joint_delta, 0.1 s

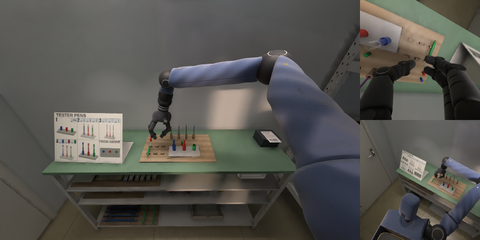R joints 107 28 -107 99 -66 19 69, 794 -29 991, -1 24 -97, -6 97 24, 20, tips 0 -22 176, 15 20 178, -15 20 178. Torso joints 663. Head -13 32. Camera 145 -25 1500, 83 -18 -53, -22 -98 0

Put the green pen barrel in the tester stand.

R493416488434441526581501t500500500i500500500m500500500 T499
